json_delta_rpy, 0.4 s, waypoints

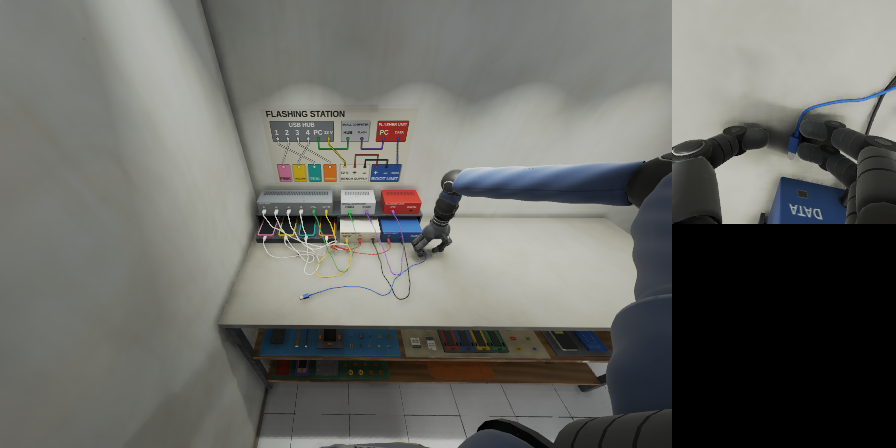R 755 -530 13, 1 0 -100, -3 100 0, 34, tips 0 -29 159, 15 27 160, -15 27 160. Base. Camera 141 -22 762, 75 -11 -65, -15 -99 0

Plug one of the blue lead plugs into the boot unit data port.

{"arm": {"position": {"x": -0.1, "y": -1.3, "z": 1.5}, "thumb": {"thumb_x": 0.0, "thumb_y": 0.1, "thumb_z": 0.0}, "index": {"index_x": 0.0, "index_y": -0.2, "index_z": -0.1}, "middle": {"middle_x": 0.0, "middle_y": 0.0, "middle_z": -0.1}}}
